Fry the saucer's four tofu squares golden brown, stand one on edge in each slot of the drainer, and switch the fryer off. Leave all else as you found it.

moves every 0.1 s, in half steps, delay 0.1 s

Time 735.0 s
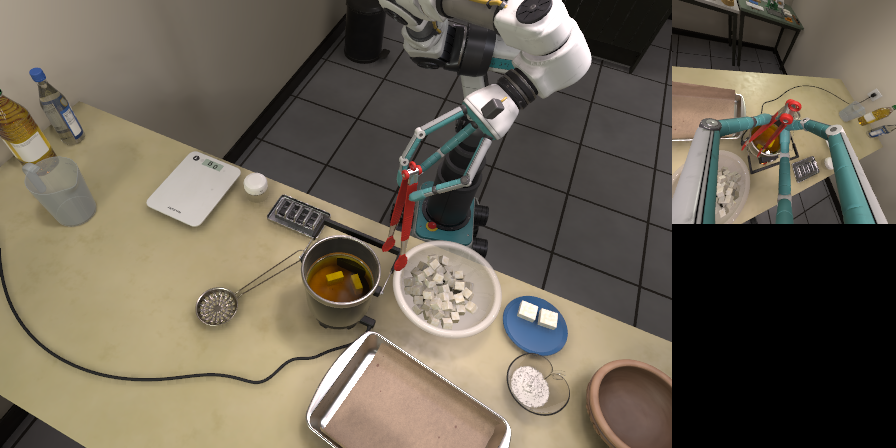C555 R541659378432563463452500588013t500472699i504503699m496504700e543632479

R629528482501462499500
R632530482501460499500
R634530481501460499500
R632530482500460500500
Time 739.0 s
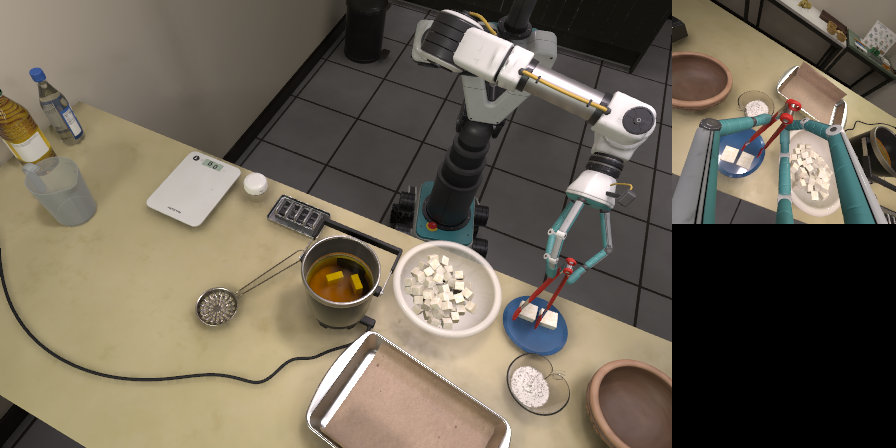C555 R614707366466564432411500545013t500472699i504503699m496504700e563645460

R506498511
R505496507
hold
hold
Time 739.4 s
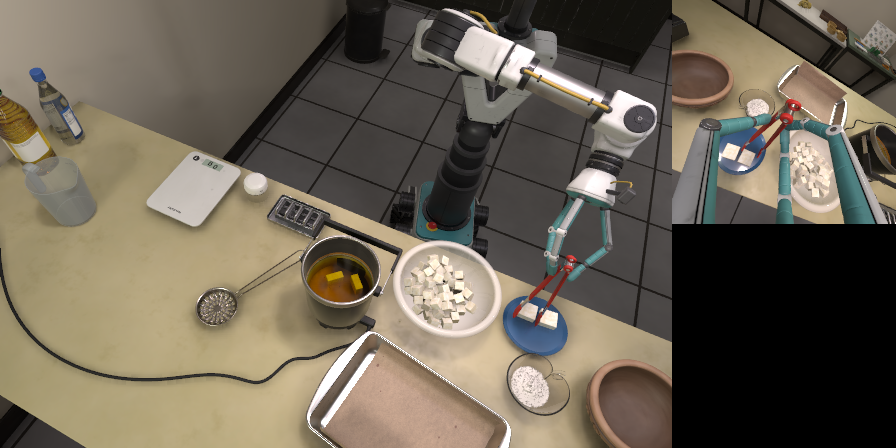C555 R614707367466564432411500545013t500472699i504503699m496504700e563645461

hold
hold
Rt500511497i488493494m514491493
Rt500516496i482489491m520487490
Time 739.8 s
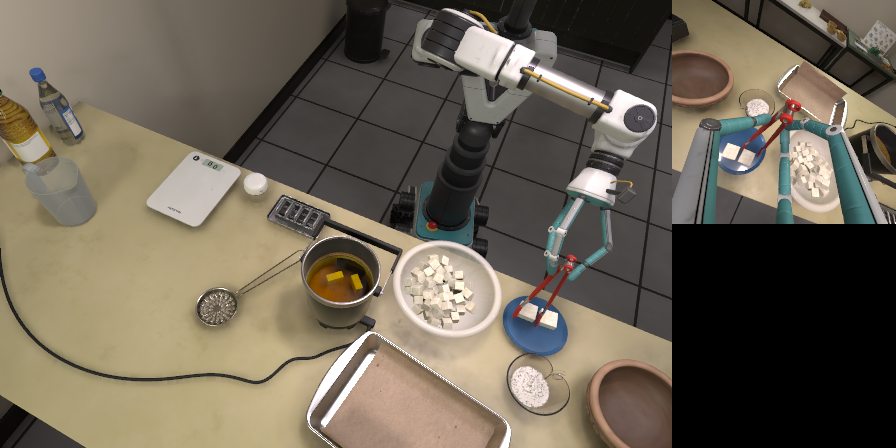C555 R614707367466564432411500545013t500472699i504503699m496504700e563645461

Rm520487489
Rt500516496i481489491m521487489
R503496503
R503492503
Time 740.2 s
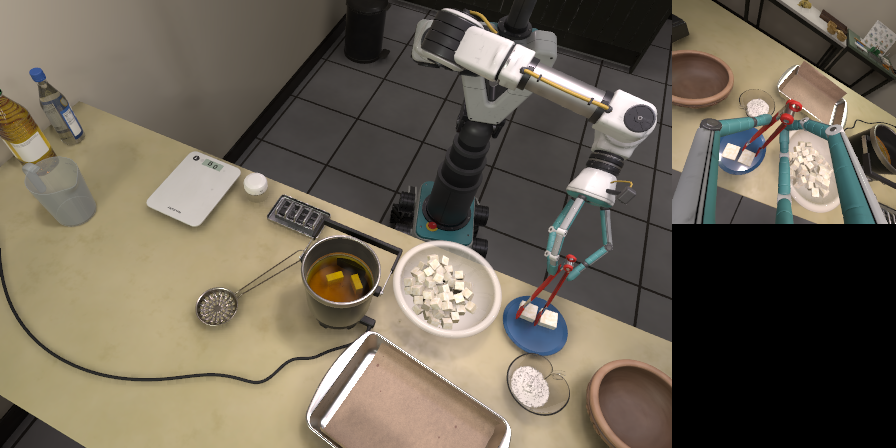C555 R614707367466564432411500545011t500473698i504502698m496503699e563645461

R503484503
R503476503
R503464503
R503454503
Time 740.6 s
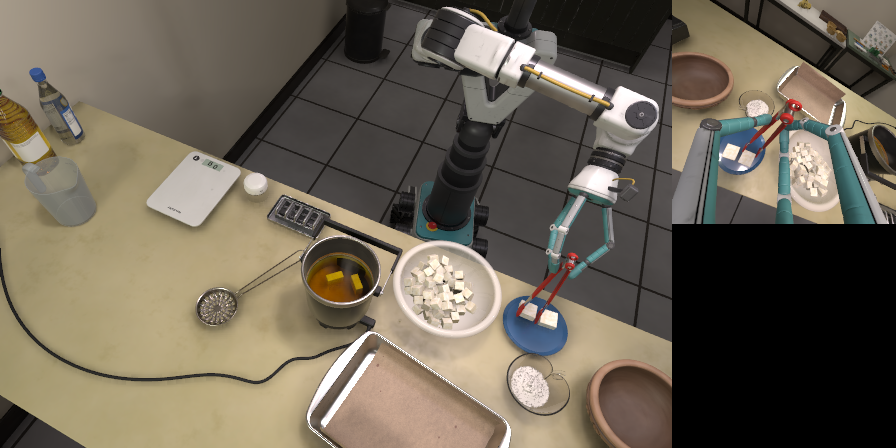C555 R614703367466564432411500545011t500473698i504502698m496503699e563644461

R503444503
R503440503500502500500
R503444503
R504450501
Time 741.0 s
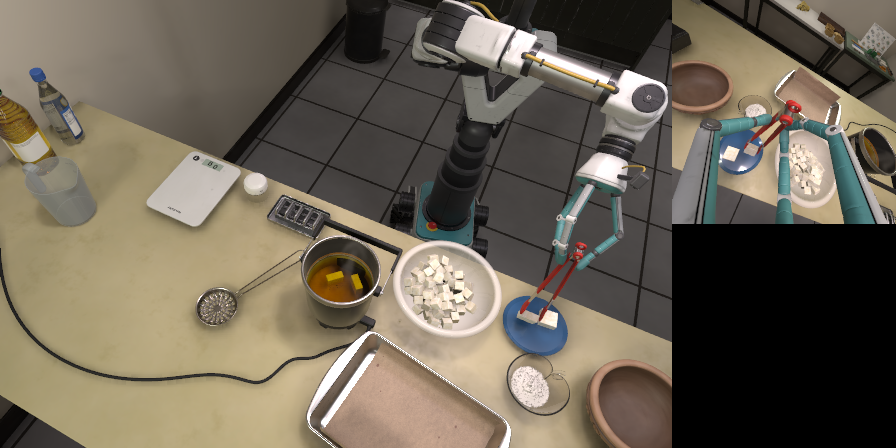C555 R614694367465565432411500545011t500473698i504502698m496503699e564641463

R504462501
R503474503
hold
R503492503
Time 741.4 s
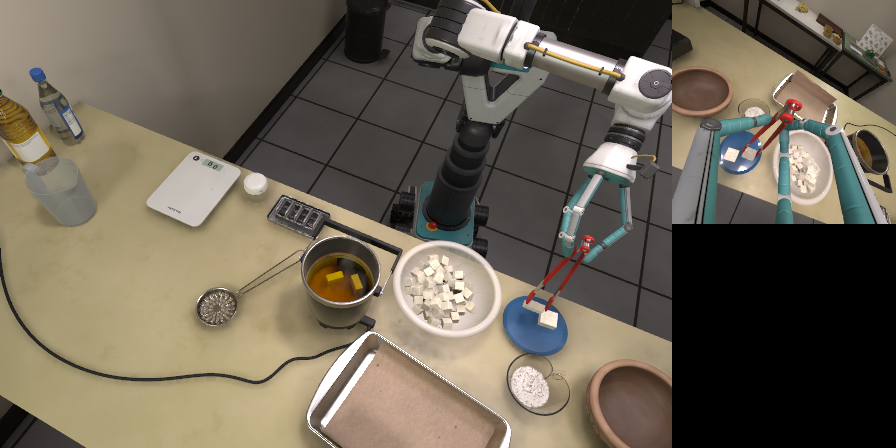C555 R614689367465565432411500545011t500473698i504502698m496503699e565640464

hold
hold
hold
hold
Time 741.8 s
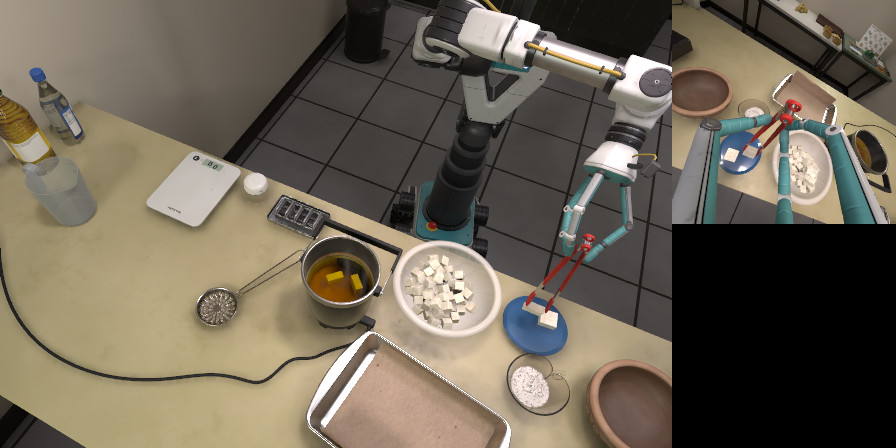C555 R615689367465565432411500545011t500473698i504502698m496503699e565640464

R499488501500498500500
R494478503500496500500
R486458504500494500500e481486515
R479442505500492500500
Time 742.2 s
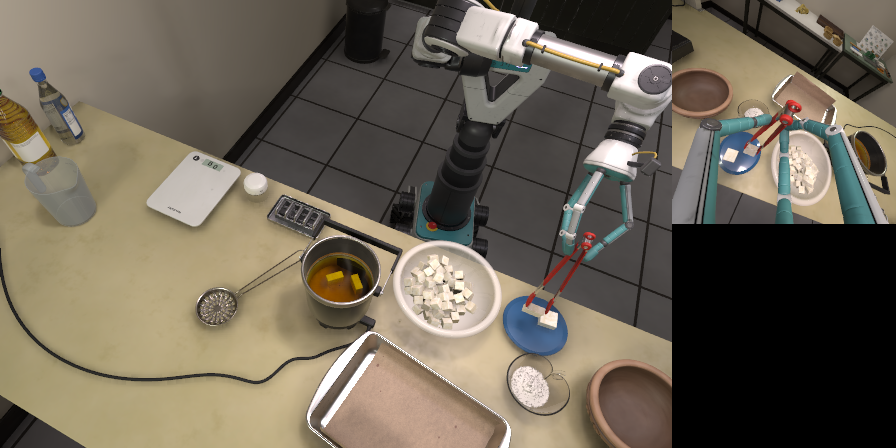C555 R613686367467565431410500544011t500473698i504502698m496503699e563639466

R464428507500488500500
R447420508500484500500
R424420509500480500500
R407424513500478500500
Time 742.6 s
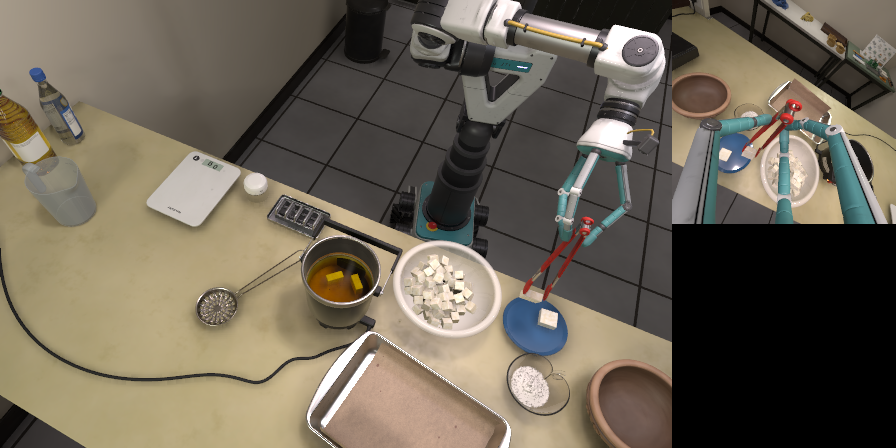C555 R605674367473565429407500536011t500473698i504502698m496503699e553635471

R390436514500476500500
R380444516499474499500
R372454516500474500500
R369458516500476500500
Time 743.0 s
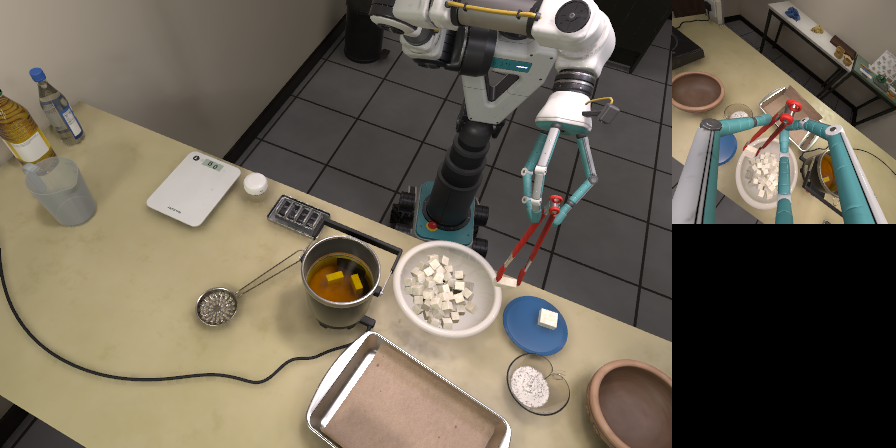C555 R585664369484565425402500521011t500473698i504502698m496503699e531638479

R369460516500476500500e388540555
R369460516500476500500e396546555
R369460516500474500500e406548553
R368462515500474500500
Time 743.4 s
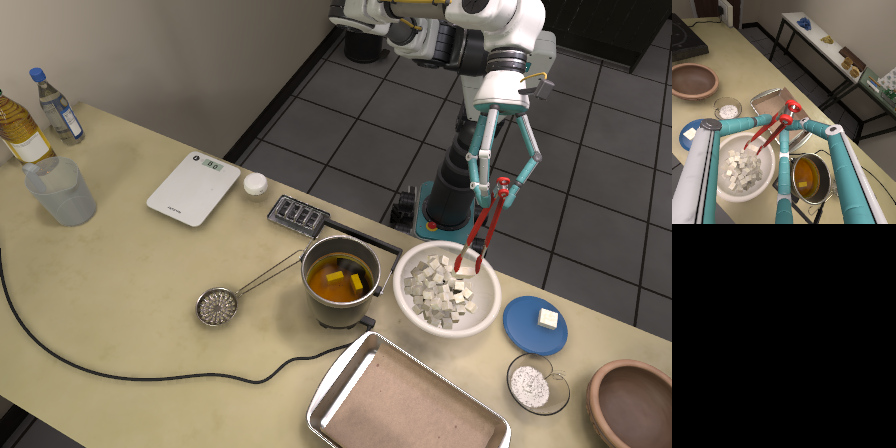C555 R560657372497565424400500505011t500473698i504502698m496503699e513645489

R368466515500474500500
R368470515500474500500
R366476516500476500500
R365484515499476501500
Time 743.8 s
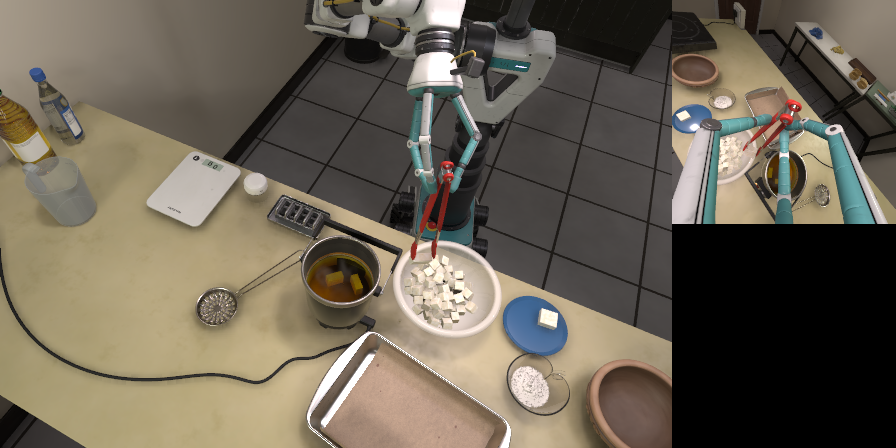C555 R540653374507565424400501491011t500473698i504502698m496503699e501654495

R365490515499476501500
R370498515499476501500
R382506514500478500500e475536513
R400518512500480500500e479532511
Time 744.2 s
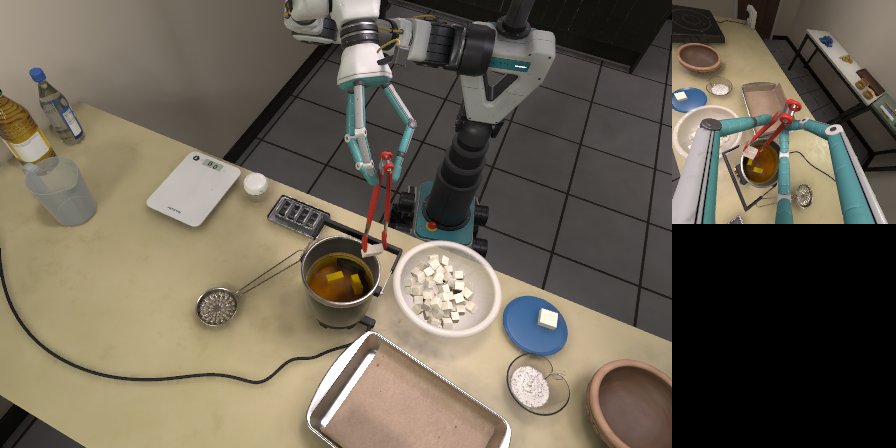C555 R517653376518565426403501477011t500473698i504502698m496503699e495661499

R424530509500484500500
R447540508499490501500
R468544506499494501500
R487542505
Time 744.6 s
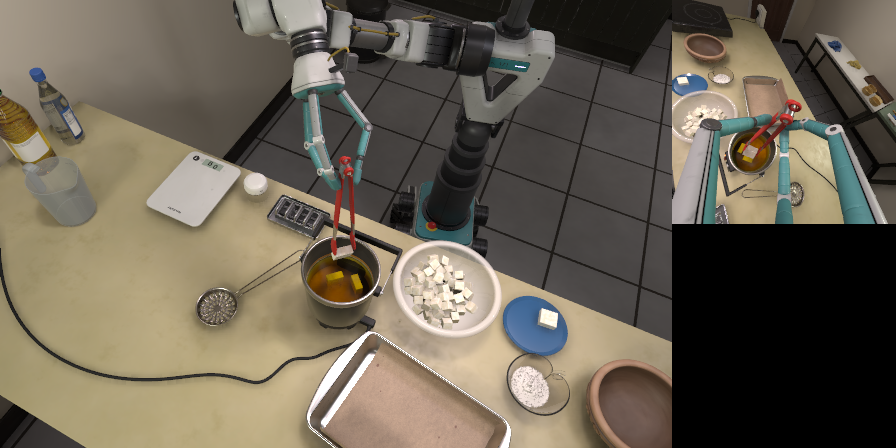C555 R505659377524565427405500469011t500473698i504502698m496503699e491666501

R497532503
R504522501
R504512504
hold
